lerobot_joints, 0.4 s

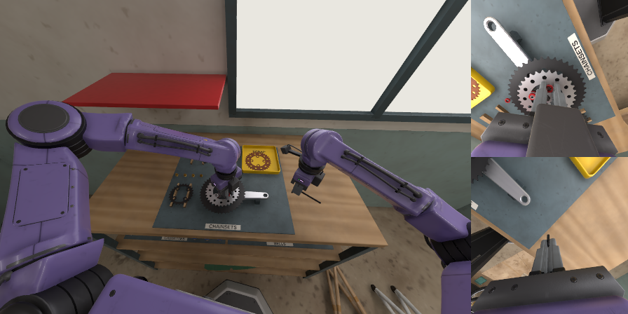R joints 79 40 108 108 -48 -129 -131, 470 -129 124, 0 0 -100, 89 -45 0, 4. L joints 123 35 55 117 -49 -78 -34, 426 114 85, 0 0 -100, -82 58 0, 14. Torso joints 731. Base. Head 13 46. Camera 129 18 598, 68 15 -72, 22 -98 0
{"right_j1.pos": 79.0, "right_j2.pos": 40.5, "right_j3.pos": 108.2, "right_j4.pos": 107.6, "right_j5.pos": -48.4, "right_j6.pos": -129.3, "right_j7.pos": -131.3, "right_grip.pos": 4, "left_j1.pos": 123.3, "left_j2.pos": 35.2, "left_j3.pos": 54.7, "left_j4.pos": 116.8, "left_j5.pos": -48.9, "left_j6.pos": -78.1, "left_j7.pos": -34.0, "left_grip.pos": 15, "t1.pos": 730.7, "forward.pos": 0.0, "left.pos": 0.0, "turn_left.pos": 0.0, "pan.pos": 12.6, "tilt.pos": 45.8}

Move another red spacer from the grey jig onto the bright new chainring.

{"right_j1.pos": 79.0, "right_j2.pos": 40.5, "right_j3.pos": 108.2, "right_j4.pos": 107.6, "right_j5.pos": -48.3, "right_j6.pos": -129.3, "right_j7.pos": -131.3, "right_grip.pos": 0, "left_j1.pos": 123.1, "left_j2.pos": 35.3, "left_j3.pos": 54.4, "left_j4.pos": 116.9, "left_j5.pos": -49.5, "left_j6.pos": -77.7, "left_j7.pos": -34.0, "left_grip.pos": 0, "t1.pos": 730.7, "forward.pos": 0.2, "left.pos": 0.0, "turn_left.pos": 0.0, "pan.pos": 12.5, "tilt.pos": 45.9}
